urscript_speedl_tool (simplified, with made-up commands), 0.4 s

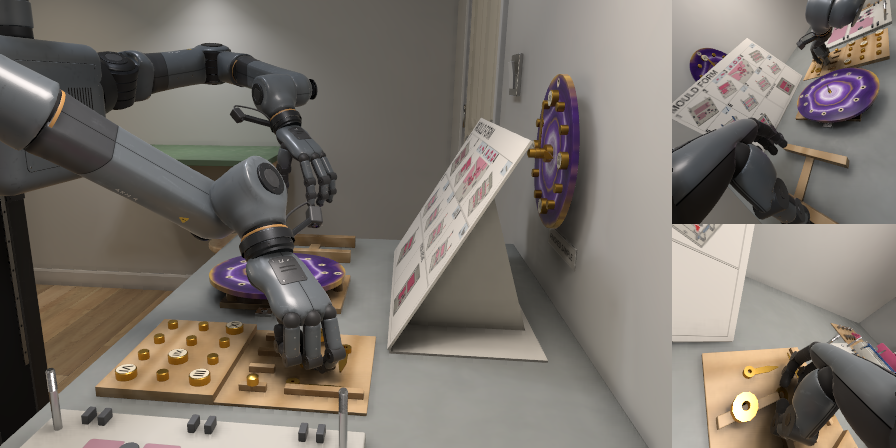R -34 322 585, 0 100 -1, 54 -1 -84, 7, tips 18 28 108, 25 59 109, 6 44 75, -13 40 67. L -72 212 1062, -1 100 0, -68 0 74, 82, tips 17 3 124, 28 -96 124, 6 -96 125, -17 -96 121. Base. Camera 313, 0 25 97, 100 0 0

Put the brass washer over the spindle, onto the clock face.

right: speedl(in_tool([0.000, 0.000, -0.005, 0.00, 0.00, 0.00]), a=5)
right: rq_move(238)
right: set_thumb([0.001, -0.005, 0.000])
right: set_index([-0.004, -0.016, 0.000])
right: set_middle([0.000, 0.000, 0.000])
right: set_ring([0.000, 0.000, 0.000])
left: speedl(in_tool([0.000, 0.000, 0.000, 0.00, 0.00, 0.00]), a=5)
left: rq_move(37)
left: set_thumb([0.000, 0.000, 0.000])
left: set_index([0.000, 0.000, 0.000])
left: set_middle([0.000, 0.000, 0.000])
left: set_ring([0.000, 0.000, 0.000])
set_base([0.000, 0.000, 0.000])
